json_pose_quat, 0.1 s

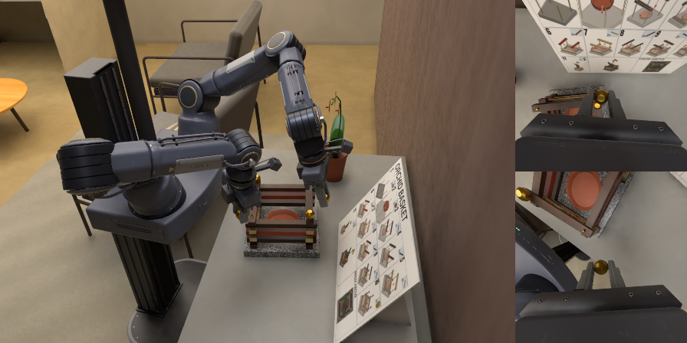R 341 -197 218, -15 13 -98, 73 -65 -20, 26. L 532 -81 212, 25 1 -97, 6 -100 0, 25. Base. Camera 672 -933 937, -28 75 -59, 95 31 -6
{"right": {"position": [0.341, -0.197, 0.218], "rotation": [0.091, -0.907, -0.409, 0.042], "gripper": 0.026}, "left": {"position": [0.532, -0.081, 0.212], "rotation": [0.002, -0.992, -0.029, -0.126], "gripper": 0.025}, "base": [0.000, 0.000, 0.000]}

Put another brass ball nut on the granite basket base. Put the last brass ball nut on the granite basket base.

{"right": {"position": [0.340, -0.197, 0.219], "gripper": 0.000}, "left": {"position": [0.531, -0.081, 0.213], "gripper": 0.000}, "base": [-0.010, -0.010, 0.063]}
